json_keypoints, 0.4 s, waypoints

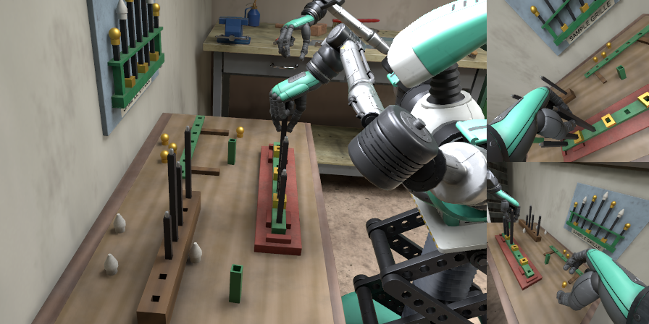R 427 -395 279, 2 42 -91, 84 49 24, 43, tips 15 18 124, 24 75 126, 6 76 125, -10 41 66, -21 39 60. L 455 47 228, 0 3 -100, -100 -4 -1, 1, tips 15 -36 124, 16 -58 126, 6 -45 63, -10 -43 56, -22 -42 51. Base. Camera 497 935 615, 5 -88 -48, -100 -8 5
{"right": {"points": [424.7, -445.1, 387.3, 400.4, -409.8, 270.9, 452.8, -379.2, 286.1], "thumb": [14.9, 17.9, 124.0], "index": [24.0, 75.5, 125.7], "middle": [6.2, 75.5, 125.1], "ring": [-9.7, 40.5, 65.9], "little": [-21.2, 39.0, 59.5]}, "left": {"points": [454.3, 43.9, 347.5, 444.5, 46.6, 227.5, 465.3, 47.5, 227.6], "thumb": [15.2, -35.8, 124.1], "index": [16.0, -58.4, 125.6], "middle": [6.4, -44.9, 63.3], "ring": [-10.5, -43.3, 55.6], "little": [-22.1, -42.0, 50.9]}, "base": [0.0, 0.0, 0.000]}

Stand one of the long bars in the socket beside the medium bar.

{"right": {"points": [424.6, -445.0, 387.4, 400.1, -409.8, 271.0, 452.8, -379.1, 286.2], "thumb": [15.0, 17.8, 124.0], "index": [23.9, 75.5, 125.7], "middle": [6.2, 76.1, 125.1], "ring": [-9.8, 40.6, 65.4], "little": [-21.0, 38.9, 59.6]}, "left": {"points": [452.2, 50.9, 341.6, 443.4, 50.5, 221.5, 463.3, 51.3, 221.7], "thumb": [16.1, -44.5, 121.5], "index": [17.2, -49.9, 123.0], "middle": [6.3, -44.9, 63.2], "ring": [-10.7, -43.7, 55.3], "little": [-21.7, -42.0, 51.0]}, "base": [0.1, 0.0, 0.000]}
